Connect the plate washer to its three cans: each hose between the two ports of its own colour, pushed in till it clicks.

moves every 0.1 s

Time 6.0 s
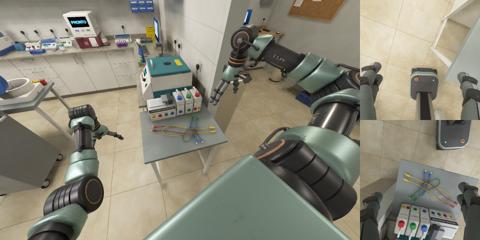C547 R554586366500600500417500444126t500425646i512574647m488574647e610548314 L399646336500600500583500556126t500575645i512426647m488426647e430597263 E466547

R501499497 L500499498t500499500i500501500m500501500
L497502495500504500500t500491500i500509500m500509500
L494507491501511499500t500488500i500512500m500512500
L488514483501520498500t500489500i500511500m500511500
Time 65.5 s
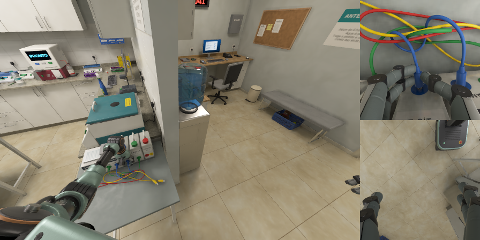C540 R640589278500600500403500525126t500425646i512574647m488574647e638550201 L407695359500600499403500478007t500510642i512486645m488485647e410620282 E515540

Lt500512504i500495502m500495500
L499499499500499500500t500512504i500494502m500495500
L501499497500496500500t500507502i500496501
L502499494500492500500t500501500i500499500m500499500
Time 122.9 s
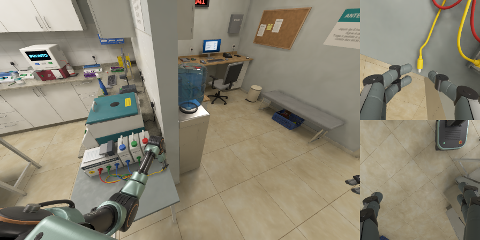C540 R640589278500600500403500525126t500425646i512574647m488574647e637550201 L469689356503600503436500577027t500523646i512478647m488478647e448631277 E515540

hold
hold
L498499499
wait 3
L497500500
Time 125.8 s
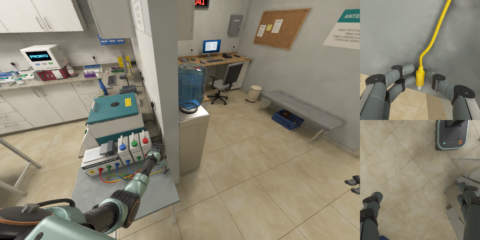C540 R640590278500600500403500525126t500425646i512574647m488574647e637550202 L469706357504600504436500577015t500517645i512483646m488486647e448630280 E515540

Lm500505500
Lt500501501i500504501m500500499
Lt500501500m500499499
Li500504500
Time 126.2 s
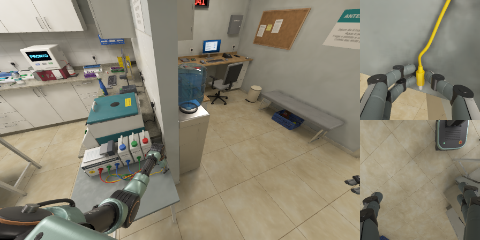C540 R640590278500600500403500525126t500425646i512574647m488574647e637550202 L469706357504600504436500577013t500516645i512484646m488487647e449630280 E515540

Li500504500
Li500504500
hold
Li500503501
Lt500501501i500503501
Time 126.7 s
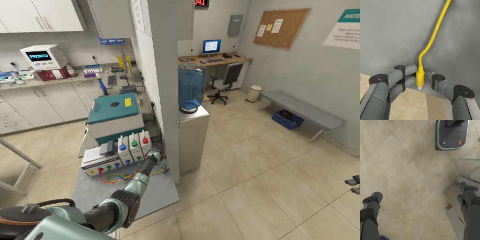C540 R640590278500600500403500525126t500425646i512574647m488574647e637550202 L469706357504600504436500577012t500516645i512487646m488486646e449630280 E515540

Li500503501
Lt500493498i500504499m500505498
Lt500478490i500515494m500517493
Lt500466479i500525486m500527486
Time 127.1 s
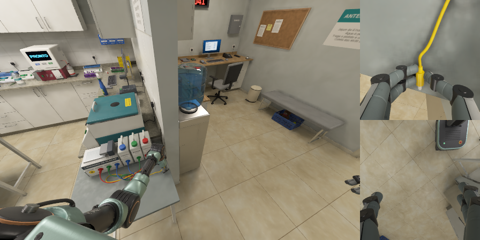C540 R640590278500600500403500525126t500425646i512574647m488574647e637550201 L469706357504600504436499577007t500513644i512490645m488488646e449630279 E515540

L498505497t500465476i500527485m500529484
L498495497t500466477
L496482497
L488464496500497500500
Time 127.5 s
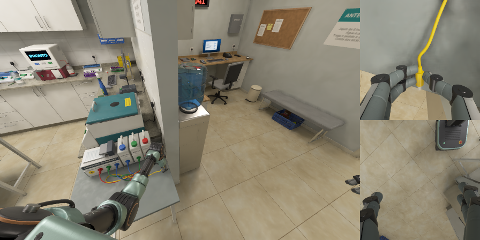C540 R640589278500600500403500525126t500425646i512574647m488574647e637550200 L468701355504600504436500577006t500512643i512490645m488488645e448630277 E515540

L476455493500493500500
L461462489500488500500
L447474486499483500500
L440489485499481500500
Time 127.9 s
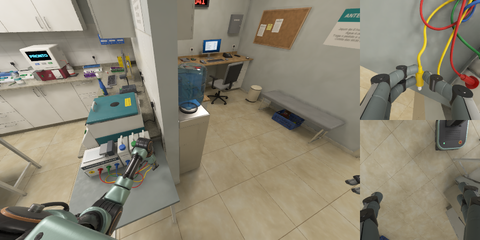C540 R640589278500600500403500525126t500425646i512574647m488574647e637550201 L451687351503600504422500562006t500512643i512490645m488488645e434632272 E515540

L438497486499481500500
L439500485499481500500
L440500485499480500500
L439500484500480500500
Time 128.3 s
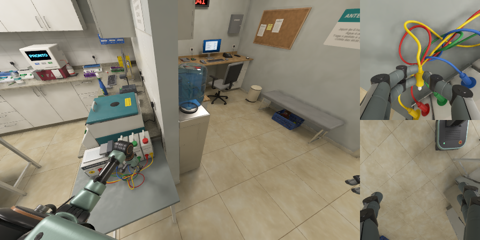C540 R640589278500600500403500525126t500425646i512574647m488574647e638550201 L425687345502600504407500537006t500512643i512490645m488488645e410626265 E515540

L441500485500481500500
L440500484499481500500
L440500485499481500500
L440499485500481500500
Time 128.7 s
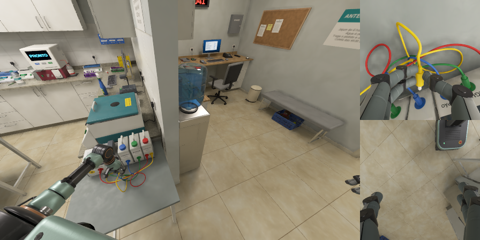C540 R640589278500600500403500525126t500425646i512574647m488574647e638550201 L400687339501600503400500510006t500512643i512490645m488488645e389613261 E515540

L439499485500480500500
L440500485500480500500
L441500485500481500500
L442499485499482500500
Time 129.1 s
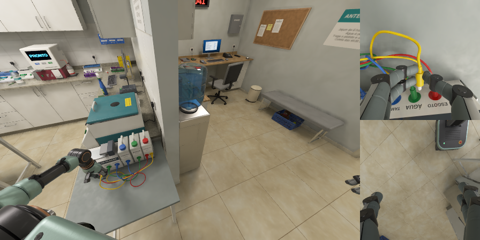C540 R640589278500600500403500525126t500425646i512574647m488574647e638550201 L375687332500600503402501481006t500512643i512490645m488488645e375596259 E515540

L446501487499483500500
L456508492500486501500
L471515499500491501500
L484518504
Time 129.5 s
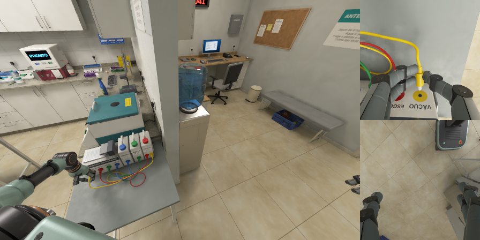C540 R640589278500600500403500525126t500425646i512574647m488574647e638550201 L358692331499600503407500464006t500512643i512490645m488488645e375595260 E515540

L494515507500499500500
L499509505
hold
hold
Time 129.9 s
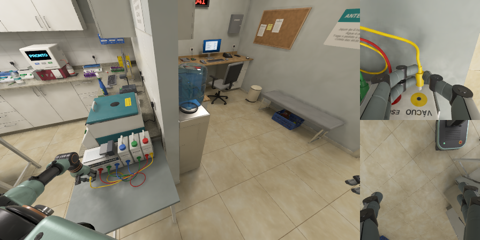C540 R640589278500600500403500525126t500425646i512574647m488574647e638550201 L357695332499600503407500464006t500512643i512490645m488488645e379601263 E515540

hold
hold
hold
L501499499
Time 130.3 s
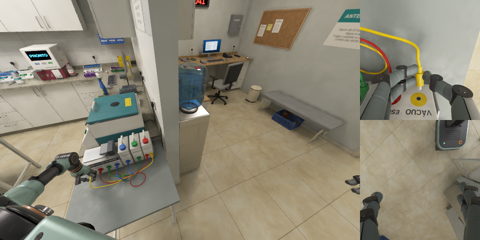C540 R640589278500600500403500525126t500425646i512574647m488574647e638550201 L357695332499600503407500464006t500512643i512490645m488488645e379601263 E515540

hold
hold
hold
L497499504501503501500
L494498508503505501500
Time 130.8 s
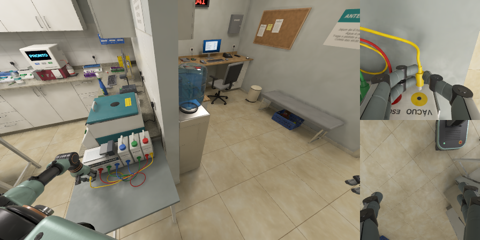C540 R640589278500600500403500525126t500425646i512574647m488574647e638550201 L357695333499600503406500465006t500512643i512490645m488488645e380601263 E515540

L494499509
L496499508501502500500
L497499508
L497499507
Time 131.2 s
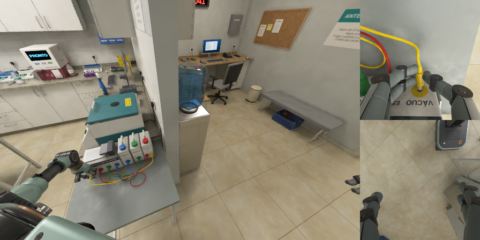C540 R640589278500600500403500525126t500425646i512574647m488574647e638550201 L355695337499600505405501469006t500512643i512490645m488488645e382603266 E515540

L497499507
L497499508
hold
hold
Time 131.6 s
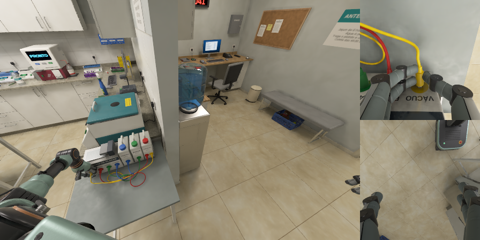C540 R640589278500600500403500525126t500425646i512574647m488574647e638550201 L354695339499600505405501469006t500512643i512490645m488488645e384604270 E515540

L498499503
hold
hold
L497498505
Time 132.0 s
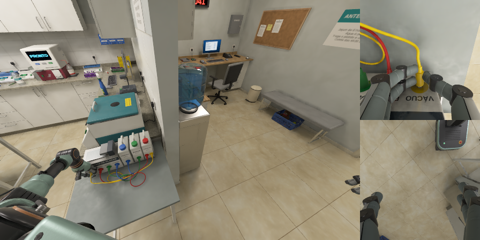C540 R640589278500600500403500525126t500425646i512574647m488574647e638550201 L354695339499600505405500469006t500512643i512490645m488488645e384604271 E515540

L496498508
L496499510
L495498512
L494498514
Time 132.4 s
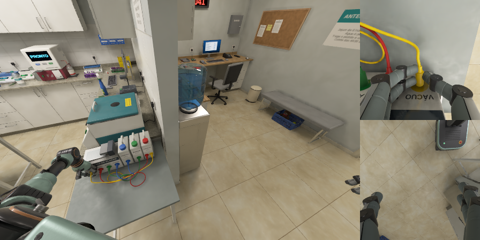C540 R640590278500600500403500525126t500425646i512574647m488574647e637550202 L353695341499600504405501469006t500512643i512490645m488488645e385605274 E515540

L494499513
L495498513
L495498512
L496498508
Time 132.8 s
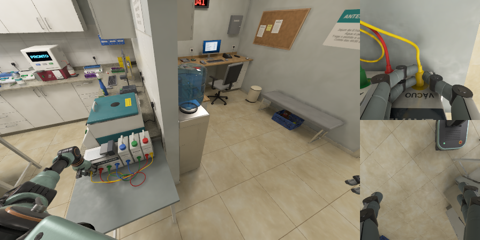C540 R640590278500600500403500525126t500425646i512574647m488574647e637550203 L353695342499600503405501469006t500512643i512490645m488488645e386605277 E515540

L497498504
L499498500
L501498497
L501498497
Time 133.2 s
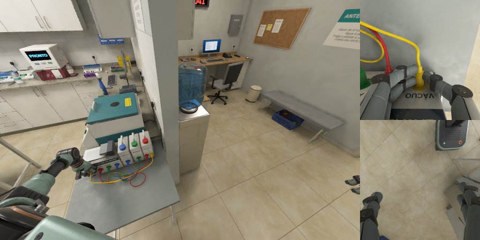C540 R640589278500600500403500525126t500425646i512574647m488574647e638550201 L354695340499600505405500469006t500512643i512490645m488488645e384604271 E515540

hold
hold
L500498499t500468479
L500499499t500476486i500519491m500521490
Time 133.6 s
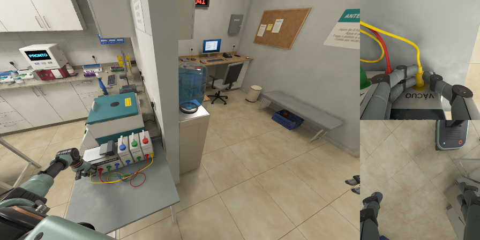C540 R640589278500600500403500525126t500425646i512574647m488574647e638550201 L354695340499600505405501469006t500512643i512490645m488488645e384604270 E515540

L500499499t500494497i500503498m500505497
Lt500507502i500492501m500494501
Lt500509502i500490501m500493501
L500499499t500510502i500490501m500493501
